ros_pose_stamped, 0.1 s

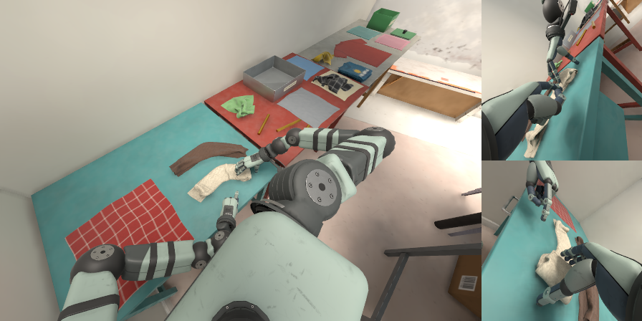R 287 -351 827, 14 17 -97, 63 75 22, 80, tips 12 -7 104, 18 86 105, 3 85 105, -11 86 102. L 240 -193 825, 21 -29 -93, -51 78 -36, 0, tips 27 -65 80, 25 -92 102, 5 -34 53, -8 -32 49. Base. Head -52 58. Camera 95 -57 1490, 33 -42 -85, -79 -62 0
right_pose: {position: {x: 0.2870, y: -0.3507, z: 0.8268}, orientation: {x: 0.341, y: 0.933, z: 0.106, w: 0.038}}
right_gripper: {position: 0.0803}
right_thumb: {thumb_x: 0.0124, thumb_y: -0.0073, thumb_z: 0.1042}
right_index: {index_x: 0.0179, index_y: 0.0856, index_z: 0.1054}
right_middle: {middle_x: 0.0031, middle_y: 0.0855, middle_z: 0.1053}
right_ring: {ring_x: -0.0107, ring_y: 0.0856, ring_z: 0.1024}
left_pose: {position: {x: 0.2400, y: -0.1925, z: 0.8245}, orientation: {x: -0.284, y: 0.941, z: -0.172, w: 0.062}}
left_gripper: {position: 0.0000}
left_thumb: {thumb_x: 0.0271, thumb_y: -0.0655, thumb_z: 0.0796}
left_index: {index_x: 0.0245, index_y: -0.0917, index_z: 0.1016}
left_middle: {middle_x: 0.0047, middle_y: -0.0341, middle_z: 0.0534}
left_ring: {ring_x: -0.0081, ring_y: -0.0317, ring_z: 0.0491}
base: {forward: 0.0000, left: 0.0000, turn_left: 0.000}
head: {pan: -0.907, tilt: 1.012}

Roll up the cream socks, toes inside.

right_pose: {position: {x: 0.2870, y: -0.3502, z: 0.8238}, orientation: {x: 0.342, y: 0.937, z: 0.073, w: 0.027}}
right_gripper: {position: 0.0801}
right_thumb: {thumb_x: 0.0125, thumb_y: -0.0072, thumb_z: 0.1044}
right_index: {index_x: 0.0178, index_y: 0.0856, index_z: 0.1055}
right_middle: {middle_x: 0.0031, middle_y: 0.0857, middle_z: 0.1053}
right_ring: {ring_x: -0.0106, ring_y: 0.0858, ring_z: 0.1024}
left_pose: {position: {x: 0.2399, y: -0.1927, z: 0.8245}, orientation: {x: -0.284, y: 0.941, z: -0.172, w: 0.062}}
left_thumb: {thumb_x: 0.0270, thumb_y: -0.0654, thumb_z: 0.0796}
left_index: {index_x: 0.0241, index_y: -0.0916, index_z: 0.1017}
left_middle: {middle_x: 0.0047, middle_y: -0.0341, middle_z: 0.0533}
left_ring: {ring_x: -0.0082, ring_y: -0.0318, ring_z: 0.0490}
base: {forward: -0.0001, left: 0.0000, turn_left: 0.000}
